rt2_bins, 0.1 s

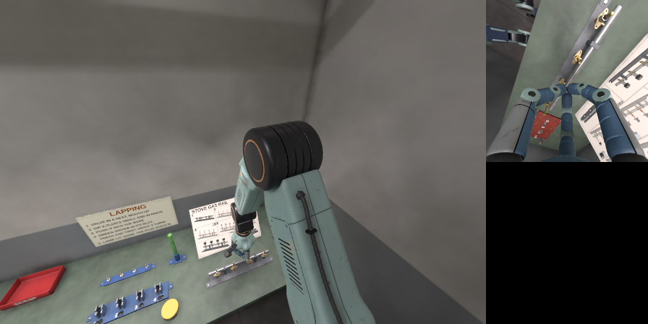R 351 -112 125, 0 -1 -100, 95 -32 0, 4, tips 0 -10 146, 9 5 146, -9 5 146. Base. Camera 41 152 800, 67 -56 -49, -64 -77 0

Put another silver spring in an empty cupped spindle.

0 131 138 127 128 128 128 255 128 128 128 128 128 128 128 128 128 128 128 128
